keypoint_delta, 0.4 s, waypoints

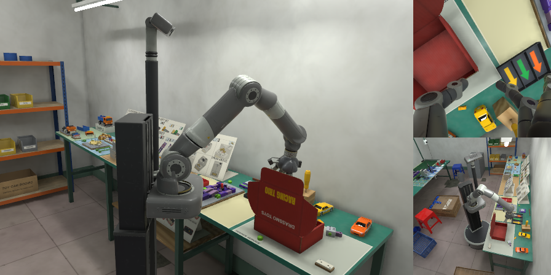R 386 601 1418, -11 99 9, -11 -10 99, 60, tips 0 -43 176, 30 125 157, 0 40 178, -30 124 157. Base. Camera 1558, 1 24 97, 100 -3 0

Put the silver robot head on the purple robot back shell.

R605500413498502497536502506t500500500i500499501m500500500r500500501
